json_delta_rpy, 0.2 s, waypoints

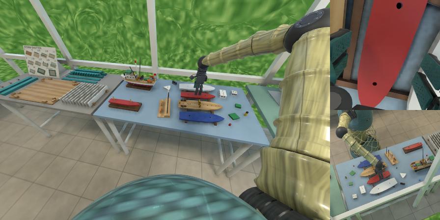R 848 -408 872, -1 0 -100, 96 -28 -1, 94. Base. Camera 131 -14 1409, 70 -12 -71, -16 -99 0

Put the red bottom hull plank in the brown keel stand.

{"arm": {"position": {"x": 0.4, "y": -0.5, "z": -22.2}, "rotation": {"roll": 0.1, "pitch": -0.4, "yaw": 0.0}}}
